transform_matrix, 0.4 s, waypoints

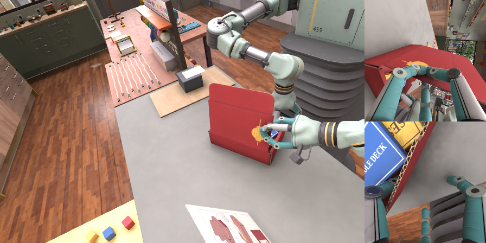R 353 36 21, 5 2 -100, -91 -42 -5, 100, tips 0 -58 147, 50 29 147, -50 29 147. L 525 120 163, 39 -86 -34, 59 -5 81, 1, tips 0 7 142, 6 0 141, -10 -5 142. Base. Camera 854 413 650, -22 -70 -68, -85 48 -23
right matrix: 0.417 -0.908 0.047 0.353 -0.909 -0.417 0.023 0.036 -0.001 -0.052 -0.999 0.021; gripper: 0.100; thumb: 0.000 -0.058 0.147; index: 0.050 0.029 0.147; middle: -0.050 0.029 0.147
left matrix: 0.711 0.586 0.389 0.525 0.513 -0.053 -0.857 0.120 -0.481 0.809 -0.338 0.163; gripper: 0.001; thumb: 0.000 0.007 0.142; index: 0.006 0.000 0.141; middle: -0.010 -0.005 0.142
base: 0.000 0.000 0.000

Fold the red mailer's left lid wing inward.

right matrix: 0.418 -0.907 0.047 0.378 -0.909 -0.417 0.023 0.005 -0.001 -0.053 -0.999 0.020
left matrix: 0.708 0.591 0.387 0.525 0.514 -0.055 -0.856 0.121 -0.484 0.805 -0.342 0.159; gripper: 0.027; thumb: 0.000 -0.015 0.126; index: -0.023 0.013 0.114; middle: 0.021 0.012 0.115
